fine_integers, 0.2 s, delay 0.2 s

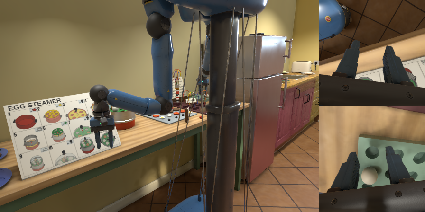R 496 -634 84, 0 0 -100, 94 33 0, 46. L 121 515 82, 0 1 -100, 50 86 1, 41. Base. Camera -644 829 446, 75 -61 -25, -64 -77 -5
49620,-63422,8404,18206,25588,48,4619,12080,51468,8165,8170,30318,118,4132,0,0,0

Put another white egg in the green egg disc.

49648,-63423,8393,18202,25592,53,4619,12090,51456,8171,8170,30321,123,4132,986,-5341,21
